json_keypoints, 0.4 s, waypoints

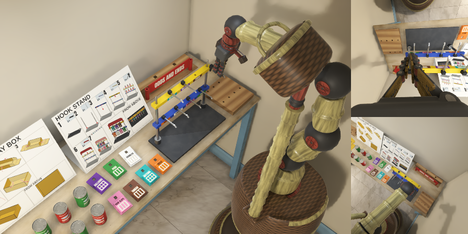R 467 27 335, 22 -2 -97, -21 98 -7, 4. Base. Camera -422 840 1481, 52 -35 -78, -54 -84 1
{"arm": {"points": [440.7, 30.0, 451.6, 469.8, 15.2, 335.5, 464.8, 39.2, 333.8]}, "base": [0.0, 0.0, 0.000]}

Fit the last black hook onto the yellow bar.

{"arm": {"points": [450.4, 91.6, 449.4, 481.9, 78.8, 333.8, 477.8, 98.4, 332.3]}, "base": [-0.2, 0.1, 0.000]}
